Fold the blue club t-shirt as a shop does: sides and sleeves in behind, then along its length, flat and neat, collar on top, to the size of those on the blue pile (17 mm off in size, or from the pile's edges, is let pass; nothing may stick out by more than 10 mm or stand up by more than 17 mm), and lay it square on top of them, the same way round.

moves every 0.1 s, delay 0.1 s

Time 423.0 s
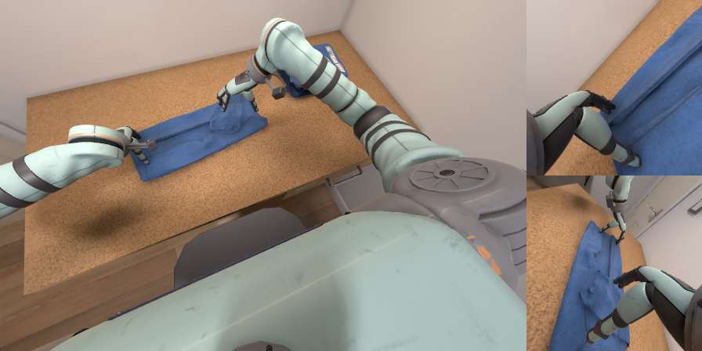C570 R489602345500600500400500499081t513491604i518586605m503587605e574584320 L416619317499600501551502414080t512509603i518416606m503416605e378565242

L500499499500500499500t501498501
Lt500497501m500501500e500497501
hold
Lt500497501
L501499499
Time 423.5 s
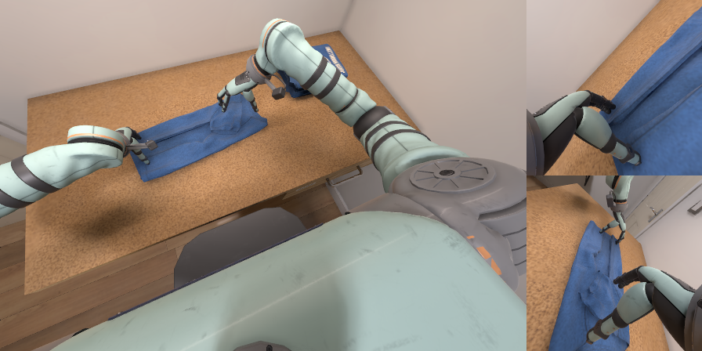C570 R489602345500600500400500499081t513491604i518586605m503587605e574584320 L416619317500600501551501414078t513507604i518416606m504416605e377564242

hold
hold
R501499499500499500500 L501492499
L501486499
R501499499500499500500 L500484499
R501499498 L500485500
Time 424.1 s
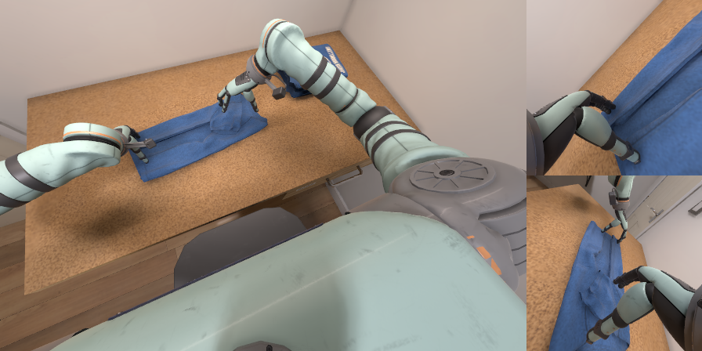C570 R489603345500600500400500498081t513491604i518586605m503587605e574584320 L416616317500600501551501414076t513505605i518416606m504416605e377563242

R501500498500498500500 L501490499500501500500t500500499
R501500498500497500500 L501495498500502500500
R501500497500497500500 L501498498500503501500
R502501497500496500500 L502499498500505501500t500501500m500499500
R502501497500495500500 L504499497500507500500
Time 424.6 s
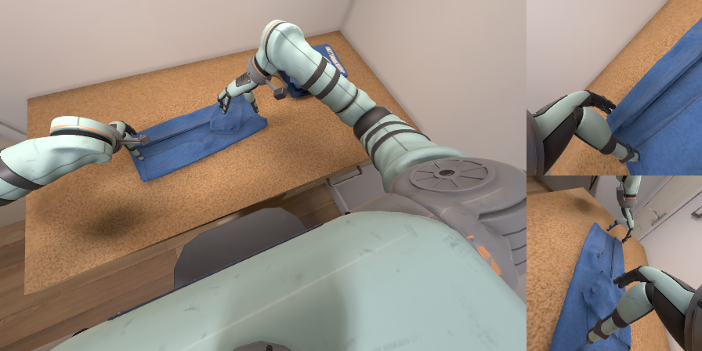C570 R489603344500600500400500494081t513491604i518586605m503587605e574584320 L416613317499600501549501413076t513504604i518416606m504416605e376561242

R502501496500496500500 L504498496500508500500t500501500i500499500
R502502496500495501500 L504498496500509500500
R502502496500494501500 L505498495500511500500
R502501496500494500500 L506499494500514500500
R502501496500494500500 L507499494500515500500t500501500
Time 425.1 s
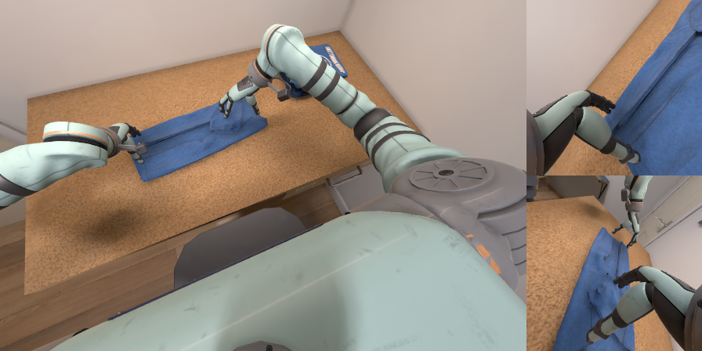C570 R490605343499600500401499484081t513491604i518586605m503587605e575585319 L418612315499600501533501406078t513506604i518415605m504415605e375560239

R502502496500494500500 L507498494500516499500
R503502496500495500500 L508498493500517499500i500499500m500499500
R503502496500495500500 L508498493500517500500
R502502496501494500500 L508499493500517500500
R502502496500494500500 L507499493500518500500
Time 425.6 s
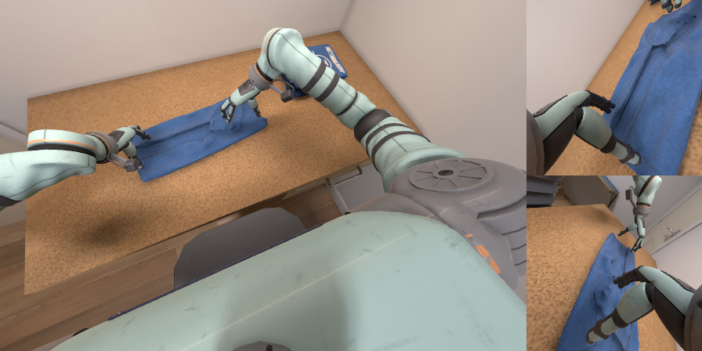C570 R491607341500600500404499474081t513491604i518586605m503587605e575585319 L422612312500600501502501400080t513507604i518414605m504415605e373557234

R502502496500494500500 L507498493500518500500t500501500m500499500
R502501496500494500500 L508498493500517500500
R503501496500494500500 L508498493500517500500i500499500
R503502497500494500500e497504499 L507498493499517500500
R502502496500494500500 L508498493499518500500m500499500
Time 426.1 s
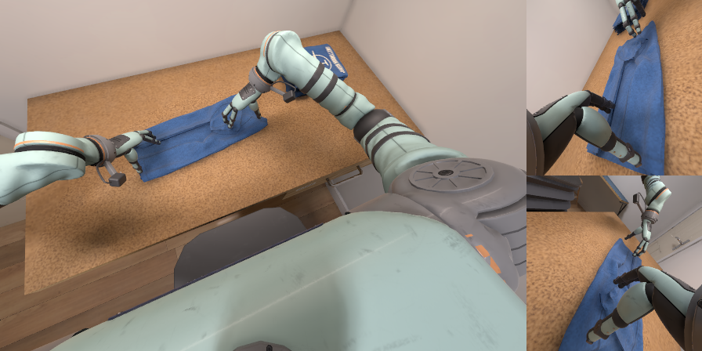C570 R492609339500600500407500462081t513491604i518586605m503587605e575585319 L426612309500600502469501405081t513508604i518414605m504414605e371553231

R502502496500494500500 L508499494500518500500
R502502496500495500500m500501500 L507498494500517500500t500501500
R502502496500495500500 L508498493500517500500
R502501496500495500500 L508499492500517500500m500499500
R502501497500495500500 L508499493500517500500
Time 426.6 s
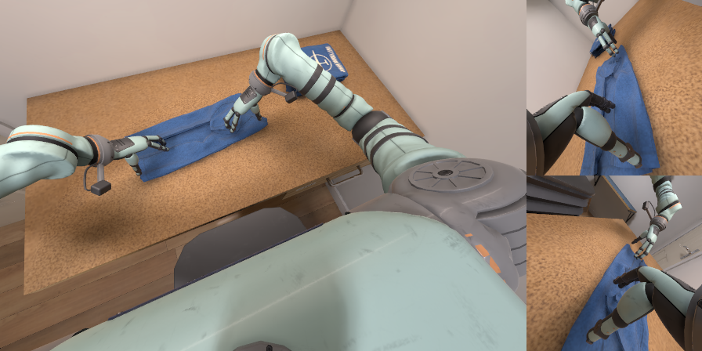C570 R493610337500600500412499453081t513491604i518586605m503588605e574586319 L430612305500600501439501420081t513509604i518414605m504413606e371549232

R502501497500496500500 L507498494499516500500i500498500
R502500497500497500500 L506498495499514500500e501497507
R502500498500497500500 L506499495500513500500e501498506
R501500498 L505499495500511500500
R501499498500499500500 L505498496500509500500
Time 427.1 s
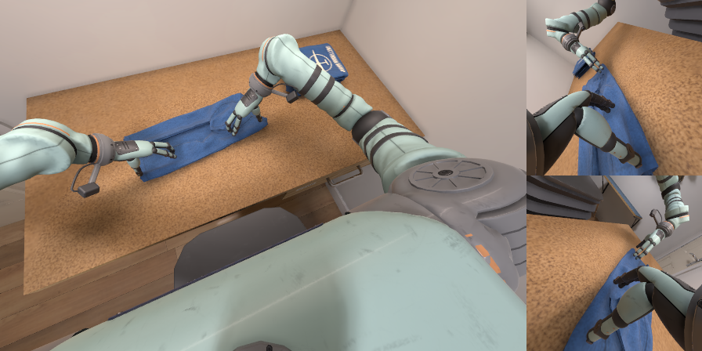C570 R494611336500600500416499446081t513491604i518586605m503588605e574586319 L434612302501600500419501441081t513509604i518413605m504412606e371548234

R501499499500499500500 L504498497500507500500
R501499499 L503499497500505500500
R501500499 L502499498500503500500
R500502499 L501499498500502500500
R500505499 L501501499
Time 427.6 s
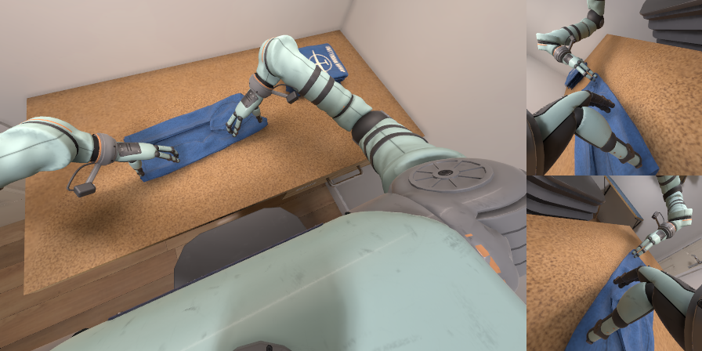C570 R494612336500600499417499445081t513491604i518586605m503588605e574586319 L435612301501600500413501451081t513509604i518412605m504412606e372548236

R501507499 L501504499
R501508499 L500507499
R501509499 L500509499
R501508499 L501511499
R500507499 L501511499
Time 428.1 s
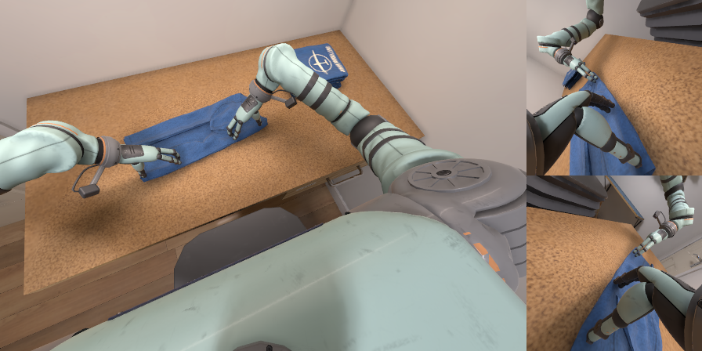C570 R494617336500600499417499445081t513491604i518586605m503588605e574589317 L435615301501600500412501452081t513509604i518412605m504412606e372551236

R500505499 L501508499
R501503500 L500505499
R501501500i500502499m500500501
Ri500502499
Ri500503499 Lt500501500i499501500
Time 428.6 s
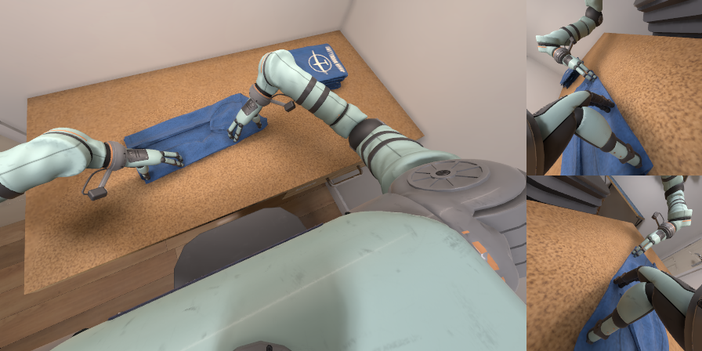C570 R494619336499600499417499445081t513491604i518586605m504588605e573590316 L435619301501600501412502452081t513509604i518412604m504412605e372553236

hold
hold
Ri500502499
Ri500502499 Lm499499500
R500499499 L501499500
R500497499t499500500 L501497500i501502500
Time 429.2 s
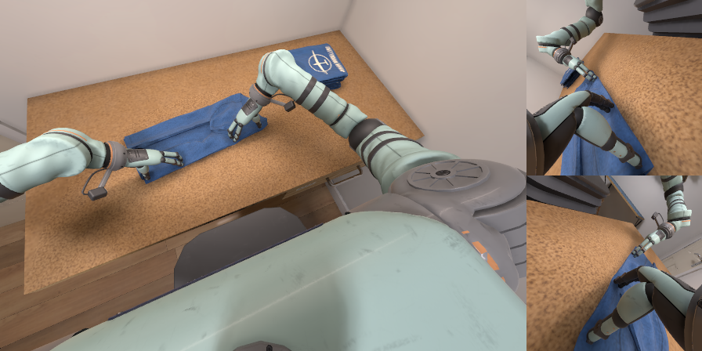C570 R494619336499600499417499445081t513491604i518587605m504588605e573590316 L435619301502600501412502452081t513509604i517412604m504412605e372553236

R500493499 L501493500i501503501
R499489498i500502499 L502490500i501504501
R497487497i500501500 L504487500500499501500i500503501
R495487495500501500500 L506486502i500499500
R493488494t501500500 L508488503500499500500i500497500m501500500
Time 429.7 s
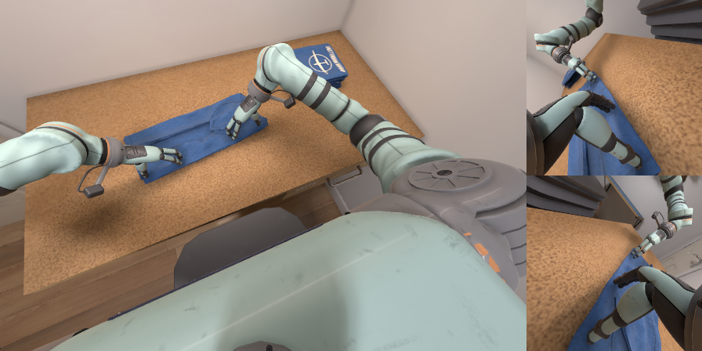C570 R493615335500600499416499445081t512491604i518586605m504588606e574588317 L437615301501600500413501451081t513510604i518416605m503411605e372551237

R492491494e492501501 L509490504500499500500
R490493493500501500500 L510493505500499500500i500499500
R489495492 L511496505500499500500
R490498492 L511498505500499500500
R490501492500501501500 L512501505500499500500
